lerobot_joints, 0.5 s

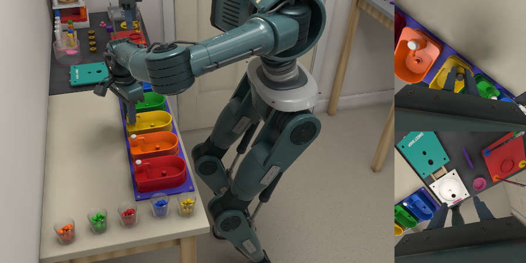R joints 102 80 -105 123 -90 87 -119, 355 -341 169, 0 0 -100, -30 -95 0, 60. L joints 89 24 -108 101 85 -72 102, 418 64 69, 0 0 -100, 41 -91 0, 19. Torso joints 407. Base. Camera 456 1056 801, -18 -76 -63, -97 23 0
{"right_j1.pos": 102.5, "right_j2.pos": 80.0, "right_j3.pos": -104.7, "right_j4.pos": 123.4, "right_j5.pos": -89.6, "right_j6.pos": 86.9, "right_j7.pos": -119.5, "right_grip.pos": 54, "left_j1.pos": 88.9, "left_j2.pos": 24.4, "left_j3.pos": -108.1, "left_j4.pos": 101.5, "left_j5.pos": 85.5, "left_j6.pos": -72.0, "left_j7.pos": 102.4, "left_grip.pos": 18, "t1.pos": 407.4, "forward.pos": 0.0, "left.pos": 0.0, "turn_left.pos": 0.0}

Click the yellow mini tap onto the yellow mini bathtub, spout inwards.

{"right_j1.pos": 102.4, "right_j2.pos": 79.6, "right_j3.pos": -104.7, "right_j4.pos": 122.9, "right_j5.pos": -89.6, "right_j6.pos": 86.8, "right_j7.pos": -119.6, "right_grip.pos": 54, "left_j1.pos": 88.1, "left_j2.pos": 23.6, "left_j3.pos": -110.1, "left_j4.pos": 100.1, "left_j5.pos": 84.6, "left_j6.pos": -69.7, "left_j7.pos": 102.2, "left_grip.pos": 0, "t1.pos": 407.3, "forward.pos": 0.1, "left.pos": -0.1, "turn_left.pos": 0.0}
